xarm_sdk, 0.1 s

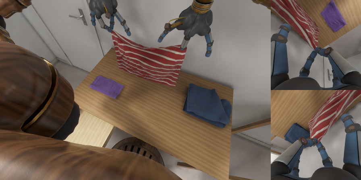R 612 27 1229, 17 1 -99, 99 0 17, 0, tips 0 -4 176, 116 0 177, 0 10 180, -115 0 177. L 611 437 1213, 17 0 -99, -99 -1 -17, 0, tips 0 8 180, 116 0 177, -3 -10 180, -115 0 177. Base. Head 26 59. Camera 98 32 1595, 46 22 -86, 43 -90 0
right.set_servo_cartesian([611.6, 26.6, 1229.1, 170.1, -0.4, 89.8])
right.set_gripper_position(0)
right.move_thumb(0.0, -3.7, 176.1)
right.move_index(115.6, 0.0, 176.9)
right.move_middle(0.4, 9.7, 179.9)
right.move_ring(-115.3, 0.2, 176.9)
left.set_servo_cartesian([610.9, 436.9, 1213.3, -170.2, 0.0, -89.3])
left.set_gripper_position(0)
left.move_thumb(0.0, 8.3, 179.6)
left.move_index(115.8, 0.2, 177.1)
left.move_middle(-2.6, -10.1, 179.6)
left.move_ring(-115.4, 0.1, 177.2)
base.move(0.0, 0.0, 0.0)
head.move(25.8, 59.0)

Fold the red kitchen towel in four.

right.set_servo_cartesian([608.0, 25.5, 1221.8, 170.1, -0.4, 89.8])
right.move_thumb(0.0, 25.9, 151.5)
right.move_index(116.3, 0.0, 176.4)
right.move_middle(0.4, -40.4, 133.4)
right.move_ring(-115.3, 0.2, 177.0)
left.set_servo_cartesian([608.0, 437.7, 1207.1, -170.2, -0.1, -89.6])
left.move_thumb(0.0, -28.9, 150.0)
left.move_index(116.0, 0.2, 177.1)
left.move_middle(-0.3, 40.3, 133.1)
left.move_ring(-115.5, 0.1, 177.1)
head.move(25.7, 59.0)
